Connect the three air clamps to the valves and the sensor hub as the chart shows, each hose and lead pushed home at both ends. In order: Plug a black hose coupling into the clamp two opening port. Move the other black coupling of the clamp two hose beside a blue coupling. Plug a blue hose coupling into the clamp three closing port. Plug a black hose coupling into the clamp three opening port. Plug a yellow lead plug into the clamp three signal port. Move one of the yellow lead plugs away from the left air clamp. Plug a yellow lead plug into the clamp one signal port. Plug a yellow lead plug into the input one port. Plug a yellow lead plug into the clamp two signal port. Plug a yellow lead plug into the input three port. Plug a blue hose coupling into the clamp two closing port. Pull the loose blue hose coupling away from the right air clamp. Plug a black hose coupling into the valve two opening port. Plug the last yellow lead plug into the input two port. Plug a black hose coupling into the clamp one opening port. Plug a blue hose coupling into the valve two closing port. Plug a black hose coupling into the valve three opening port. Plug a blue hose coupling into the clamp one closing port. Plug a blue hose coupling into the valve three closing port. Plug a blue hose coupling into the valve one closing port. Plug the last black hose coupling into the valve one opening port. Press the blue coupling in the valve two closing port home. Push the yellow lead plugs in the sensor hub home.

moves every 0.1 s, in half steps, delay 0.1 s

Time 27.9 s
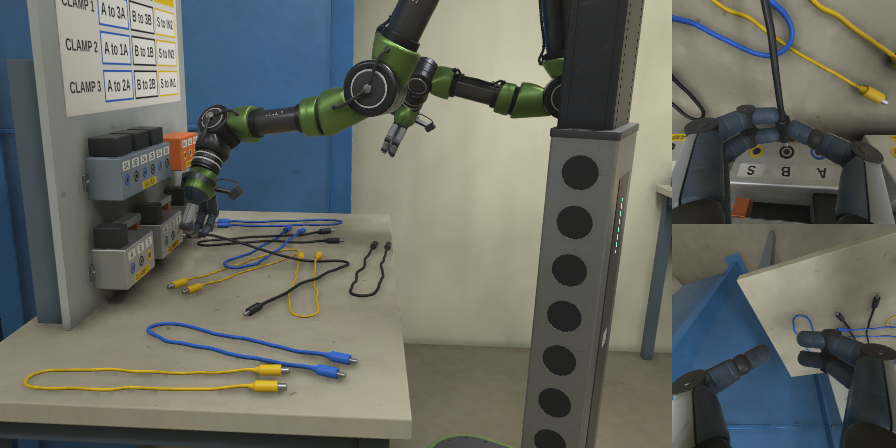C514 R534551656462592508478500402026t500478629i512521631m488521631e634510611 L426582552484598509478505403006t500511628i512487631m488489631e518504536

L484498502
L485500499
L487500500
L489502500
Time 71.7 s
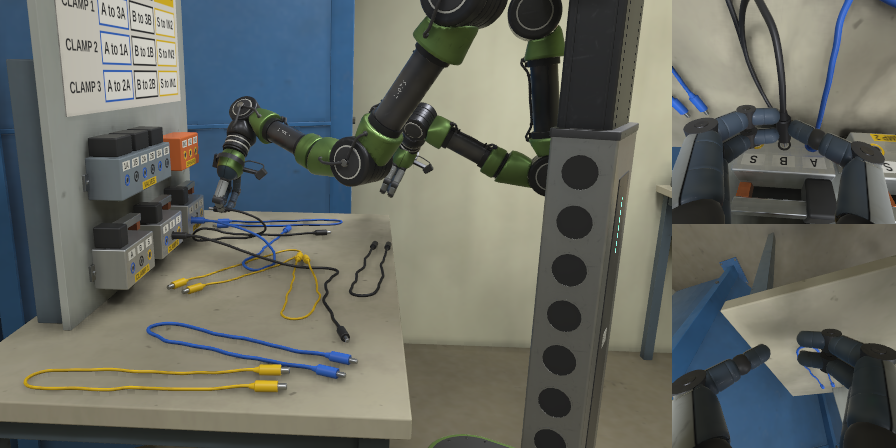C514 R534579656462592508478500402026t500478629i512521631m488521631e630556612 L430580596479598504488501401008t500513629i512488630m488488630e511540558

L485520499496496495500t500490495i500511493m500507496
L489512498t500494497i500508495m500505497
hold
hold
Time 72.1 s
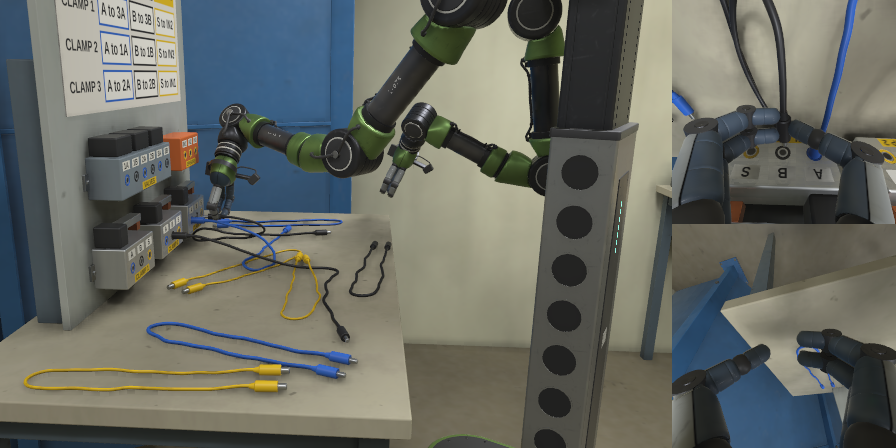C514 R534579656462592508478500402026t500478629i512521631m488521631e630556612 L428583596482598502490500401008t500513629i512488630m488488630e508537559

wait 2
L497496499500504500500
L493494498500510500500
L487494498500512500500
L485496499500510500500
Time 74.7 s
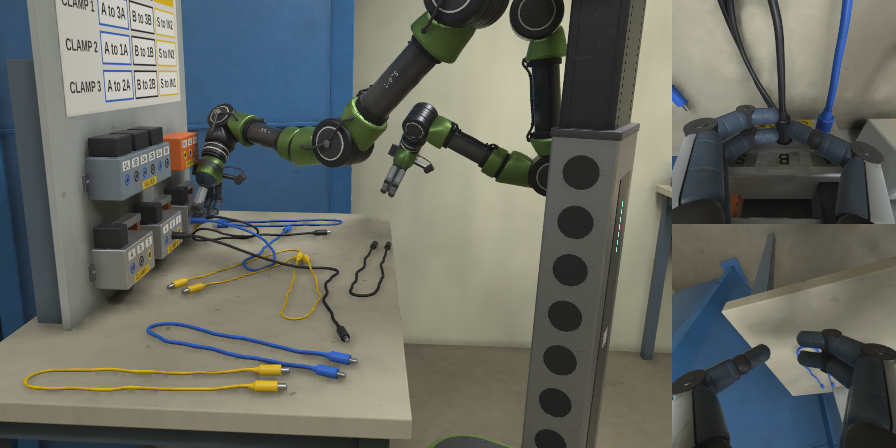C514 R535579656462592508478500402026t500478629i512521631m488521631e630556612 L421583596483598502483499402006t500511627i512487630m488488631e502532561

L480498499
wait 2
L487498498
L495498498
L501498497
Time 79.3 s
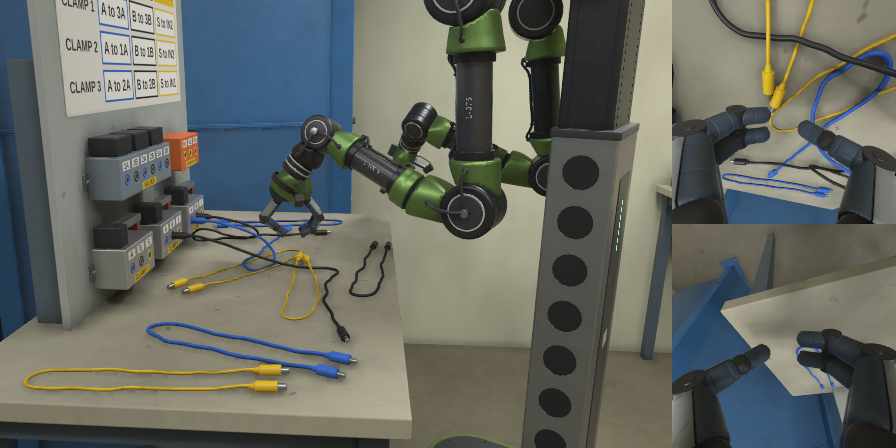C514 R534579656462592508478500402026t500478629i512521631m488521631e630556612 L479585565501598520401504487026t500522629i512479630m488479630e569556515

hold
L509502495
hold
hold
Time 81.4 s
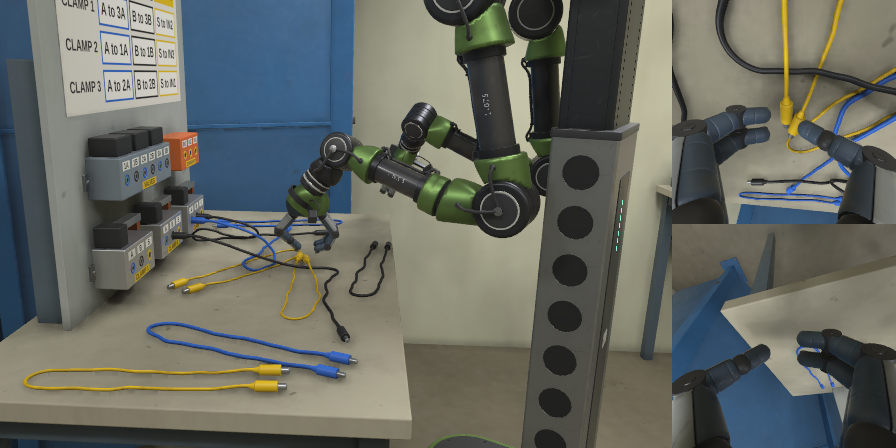C514 R534579656462592508478500402026t500478629i512521631m488521631e630556612 L485592562498598518401501488026t500522629i512479630m488479630e576554510

L515524501494482500500
L515522501
L511518500
L509518501
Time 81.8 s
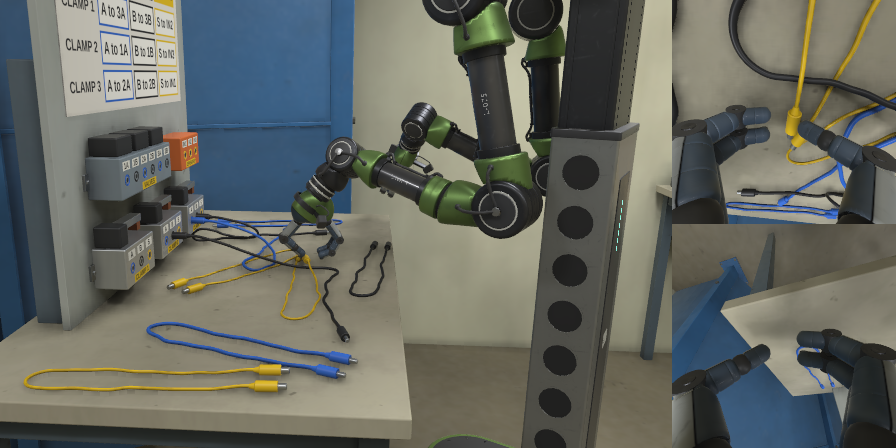C514 R534579656462592508478500402026t500478629i512521631m488521631e630556612 L487596562497599515402500480026t500522629i512479630m488479630e576554508

L502514499
L497510499
L495508498
Li500504500m500504500
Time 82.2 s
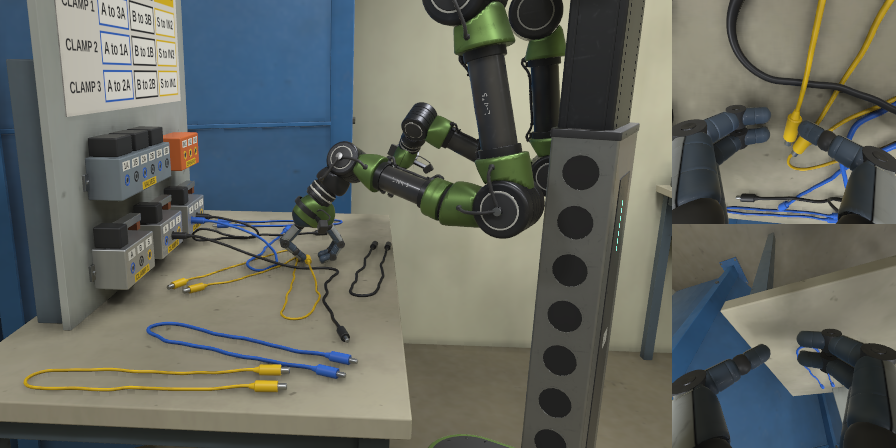C514 R534579656462592508478500402026t500478629i512521631m488521631e630556612 L487598562497599515402500480026t500522629i512479630m488479630e576554508

L497506499t500501500i500505500m500505500
L499504498
L499506498i500505500m500505500
Li500504500m500505500
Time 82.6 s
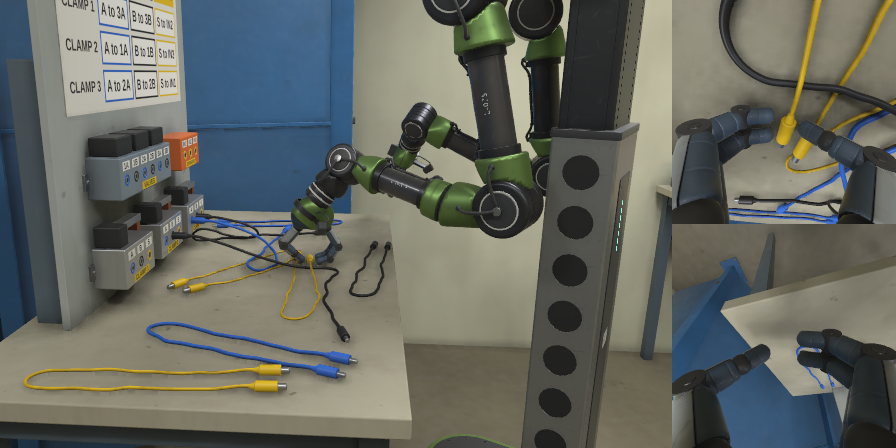C514 R534579656462592508478500402026t500478629i512521631m488521631e630556612 L486599562497599515402500480022t500523629i512484630m488484630e576554509

Li500504501m500505500
L502504499t500501501i500504501m500505500
Li500504501m500505500
Li500504501m500505500
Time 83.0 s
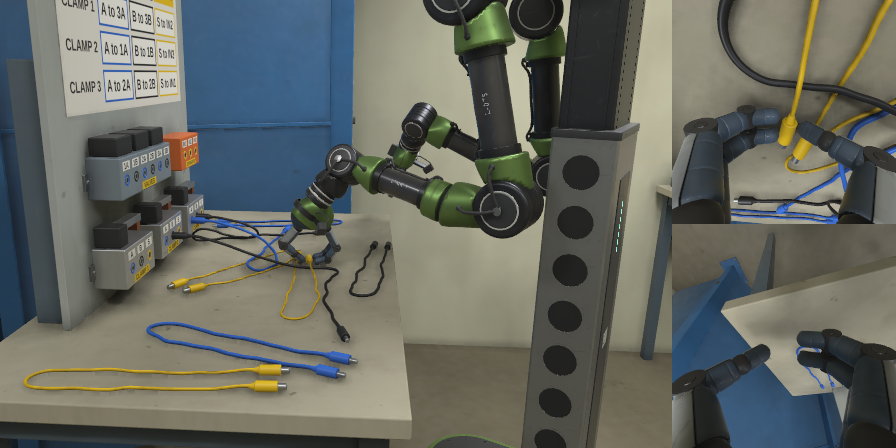C514 R534579656462592508478500402026t500478629i512521631m488521631e630556612 L486599562497599515402500480016t500522629i512489630m488490631e576554509

Li500504501m500505500
Li500504501m500505500
Li500504501m500500499
Li500504501m500499500
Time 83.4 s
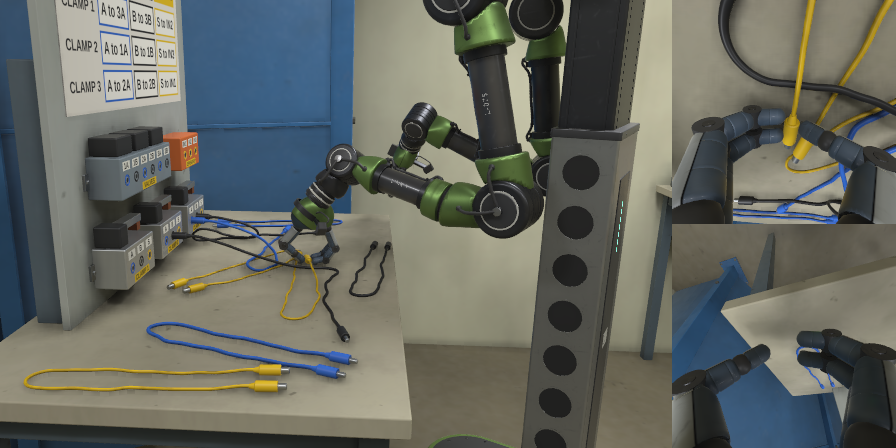C514 R534579656462592508478500402026t500478629i512521631m488521631e630556612 L486599562497599515402500480012t500523629i512494630m488493631e576554508

Li500504501
Li500500501m500501500
Lt500496499i500502499m500504498
Lt500491496i500504497m500508496
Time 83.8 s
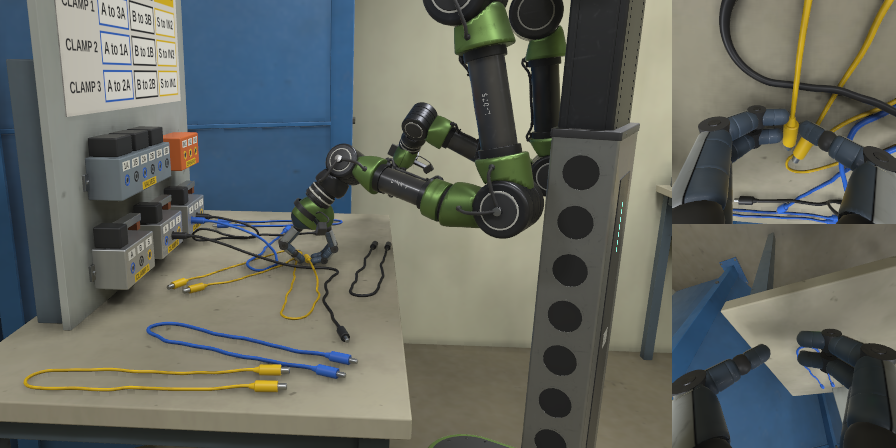C514 R534579656462592508478500402026t500478629i512521631m488521631e630556612 L486599562497599515402500480011t500523629i512496630m488493631e576554508

Lt500487493i500507495m500509494
Lt500489494i500507496m500509495
Lt500490495
Lt500491496
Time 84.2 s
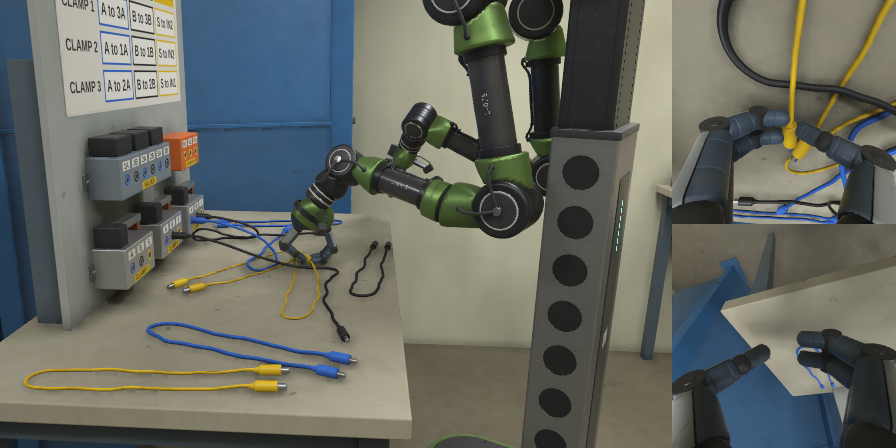C514 R534579656462592508478500402026t500478629i512521631m488521631e630556612 L486599562497599515402500480006t500519627i512498628m488494630e576554508

hold
L501498497
L501494497
L501478497
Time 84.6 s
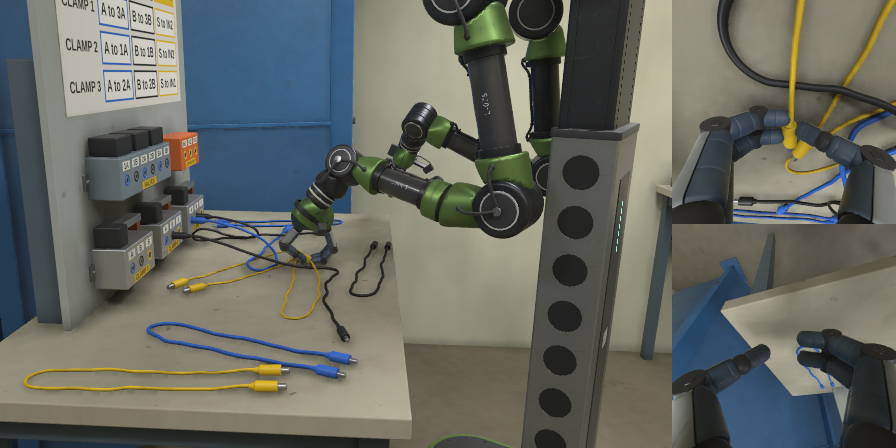C514 R534579656462592508478500402026t500478629i512521631m488521631e630556612 L486599562497599515402500480005t500519627i512498628m488494630e576554508

L500458500
L499434503
L498414505499498498500
L486408514501490497500
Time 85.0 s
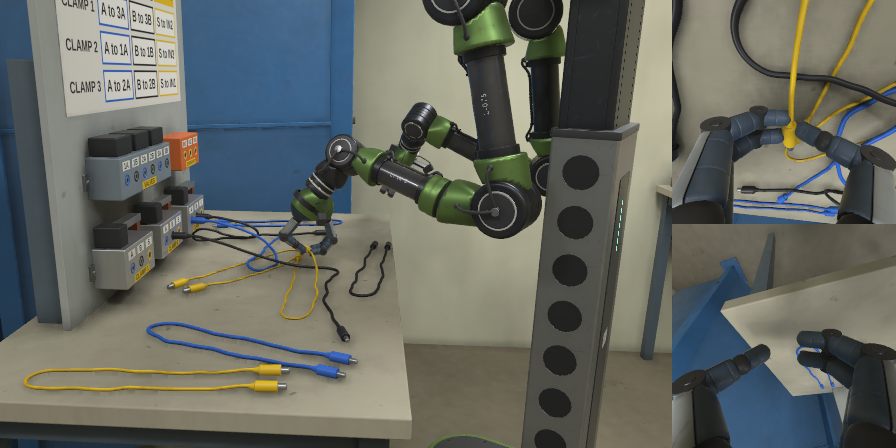C514 R534579656462592508478500402026t500478629i512521631m488521631e630556612 L486591562497599515402500480005t500519627i512498628m488494630e574555510

L468412529502480495500
L444430550504464492500
L420450572504450488500
L401468589506438487500
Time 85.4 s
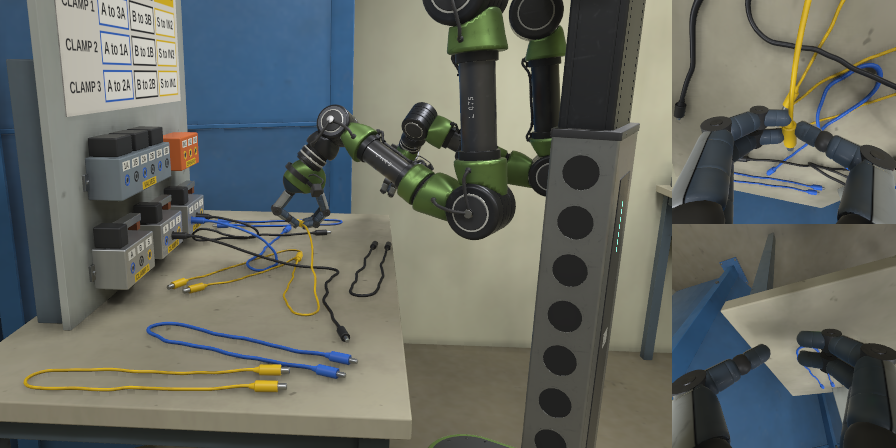C514 R534579656462592508478500402026t500478629i512521631m488521631e630556612 L478578569498599517407504464005t500519627i512499628m488494630e560558519

L388480601505430490500
L383486606505424496500
L382488609501420502500
L383488606499420509500
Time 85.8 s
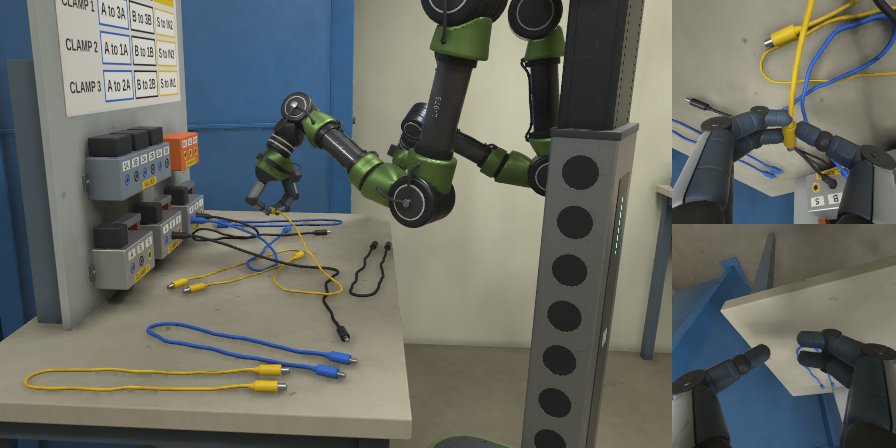C514 R534579656462592508478500402026t500478629i512521631m488521631e630556612 L460576586495598518429509430005t500519627i512499628m488494630e536555538

L385490606498422511500
L393498597497430514500
L405512584494438513500
L422528560493452511500
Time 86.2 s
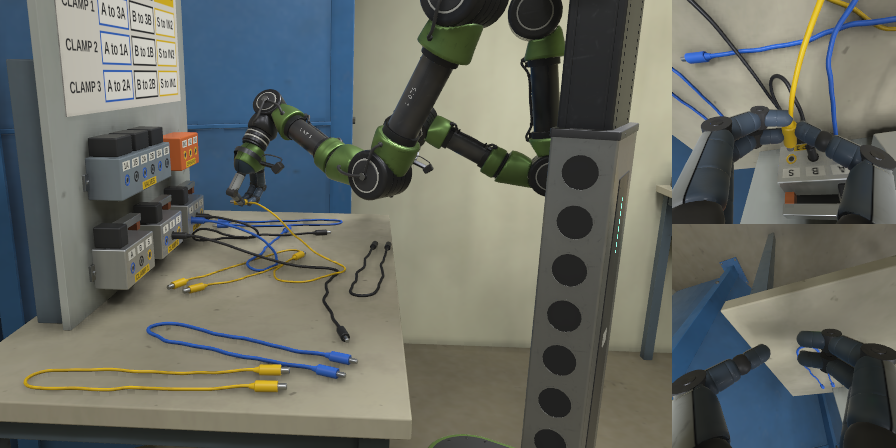C514 R534579656462592508478500402026t500478629i512521631m488521631e630556612 L441576602483598511463504407005t500518627i512499628m488494630e518544556

L437538538494468506500
L456540520497482503500
L469536507
L479526501500496500500
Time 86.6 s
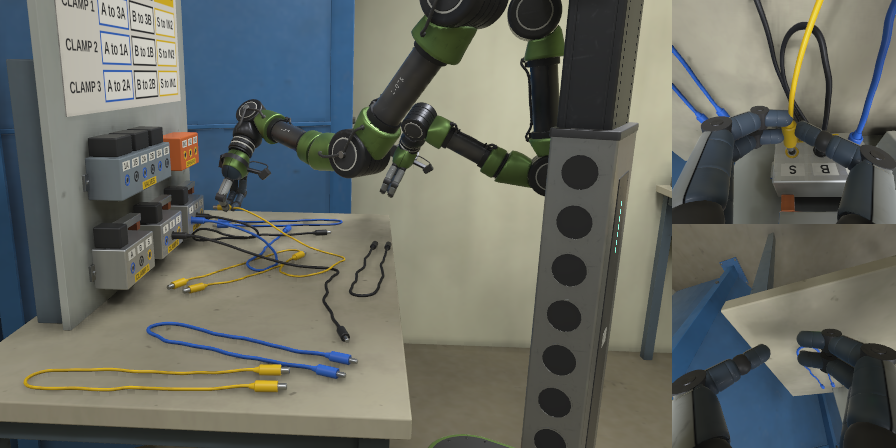C514 R534579656462592508478500402026t500478629i512521631m488521631e630556612 L432582607479598505477500403005t500518627i512499628m488494630e511537563

L487516498
L491506499
hold
hold
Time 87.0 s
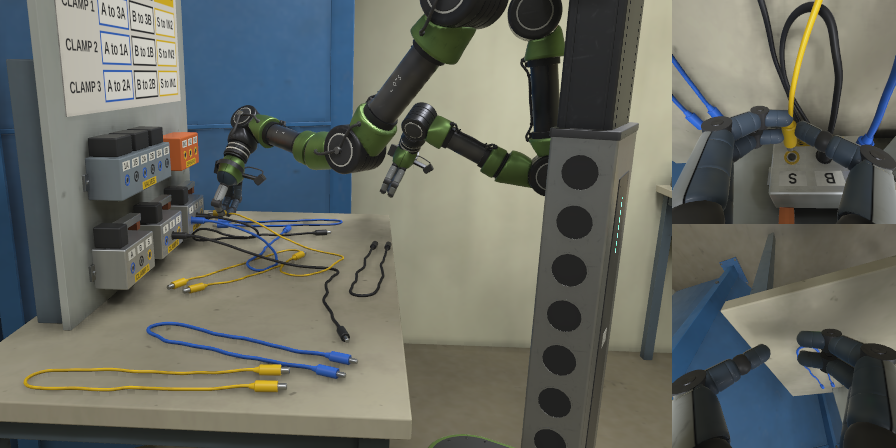C514 R534579656462592508478500402026t500478629i512521631m488521631e630556612 L430584607479598505478500402005t500518627i512499628m488494630e509536564

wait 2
L497496499501500502500
L493492498501498502500
L489492500
L485494499501498502500
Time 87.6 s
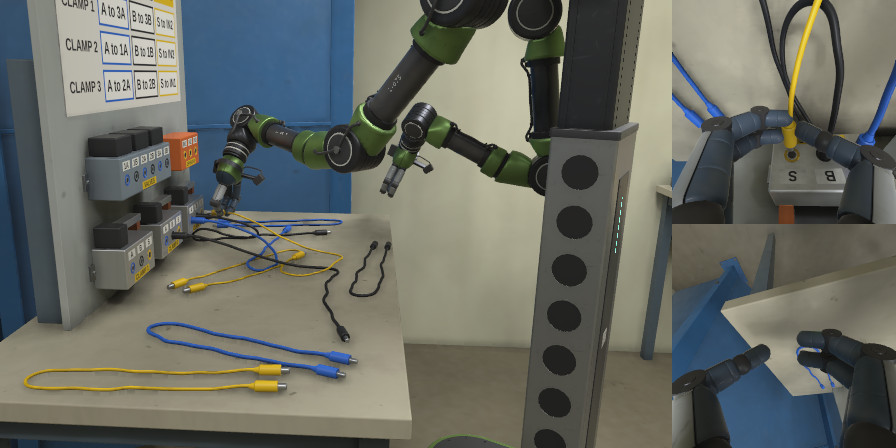C514 R534579656462592508478500402026t500478629i512521631m488521631e630556612 L429584607478597505479500402005t500518627i512499628m488494630e509535564

L485498499501498502500
L485500499
L487500498
L487500498
